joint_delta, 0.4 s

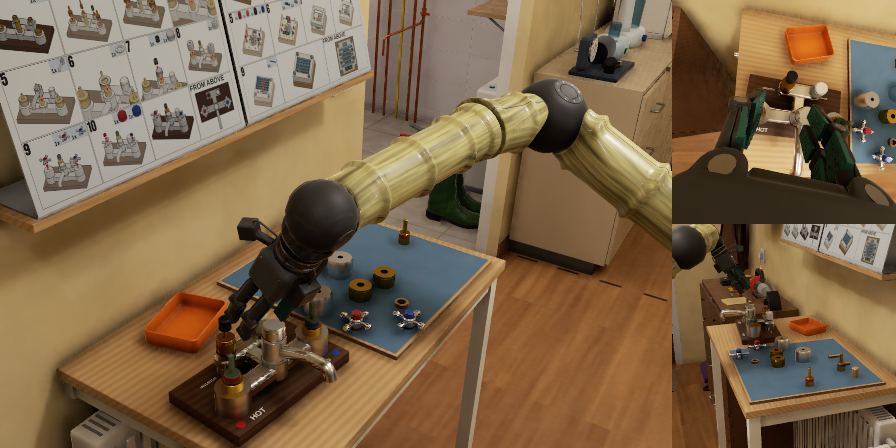R joints 121 21 71 87 88 87 -86, 869 -39 182, 44 -28 -85, -52 -85 1, 56. Torso joints 461. Base. Camera 577 797 781, 19 -87 -46, -97 -23 3

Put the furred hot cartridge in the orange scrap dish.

R479492503524442435451500 B500500500
